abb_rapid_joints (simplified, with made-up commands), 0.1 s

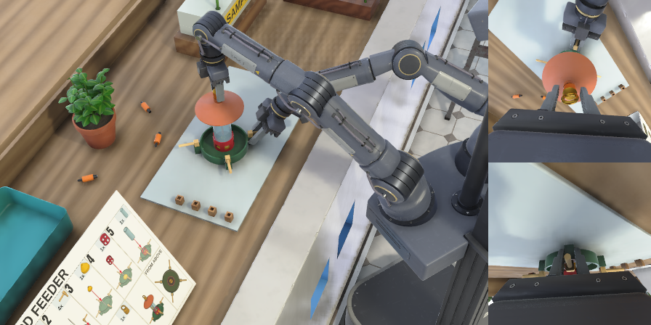R joints -47 79 12 45 -16 35 -14, 479 408 1018, 22 60 -77, -94 34 0, 19. L joints 21 33 3 34 -22 105 55, 510 491 1231, 0 0 -100, -99 17 0, 41. Torso joints 582. Base. Camera -742 1033 2536, 58 -28 -77, -50 -87 -6
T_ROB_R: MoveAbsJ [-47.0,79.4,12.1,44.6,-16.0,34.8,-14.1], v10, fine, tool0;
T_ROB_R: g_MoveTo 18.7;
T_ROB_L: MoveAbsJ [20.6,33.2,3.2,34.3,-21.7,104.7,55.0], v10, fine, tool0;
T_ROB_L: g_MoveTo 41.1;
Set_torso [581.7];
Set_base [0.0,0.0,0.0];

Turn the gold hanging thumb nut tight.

T_ROB_R: MoveAbsJ [-47.0,79.3,12.1,44.7,-16.0,34.9,-14.1], v10, fine, tool0;
T_ROB_R: g_MoveTo 14.4;
T_ROB_L: MoveAbsJ [18.9,33.3,-1.2,34.4,-18.9,104.3,82.7], v200, fine, tool0;
Set_base [0.1,0.1,0.0];
